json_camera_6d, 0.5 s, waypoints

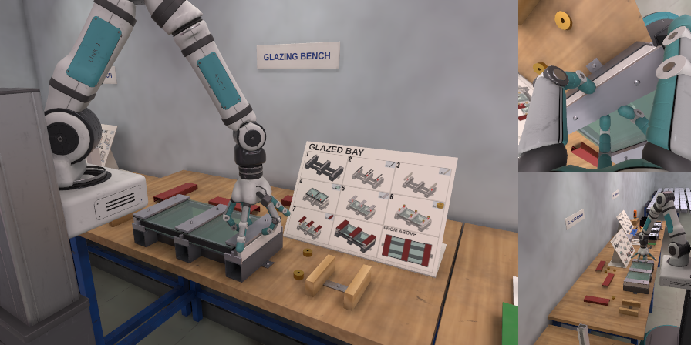R -14 152 947, 4 96 29, -84 -12 53, 46, tips 0 -34 135, 111 -36 131, 17 24 133, -17 24 133, -113 -37 129. Base. Camera 512, -2 -95 -30
{"arm": {"position": [-0.014, 0.152, 0.947], "rotation": [-0.540, 0.261, -0.800, -0.841, -0.124, 0.527], "gripper": 0.046, "thumb": [0.000, -0.034, 0.135], "index": [0.111, -0.036, 0.131], "middle": [0.017, 0.024, 0.133], "ring": [-0.017, 0.024, 0.133], "little": [-0.113, -0.037, 0.129]}, "base": [0.000, 0.000, 0.000]}

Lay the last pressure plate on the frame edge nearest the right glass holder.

{"arm": {"position": [-0.014, 0.155, 0.948], "rotation": [-0.540, 0.261, -0.800, -0.841, -0.124, 0.527], "gripper": 0.031, "thumb": [0.000, -0.024, 0.129], "index": [0.113, -0.037, 0.128], "middle": [0.013, 0.016, 0.128], "ring": [-0.013, 0.016, 0.129], "little": [-0.116, -0.038, 0.126]}, "base": [0.000, 0.000, 0.000]}
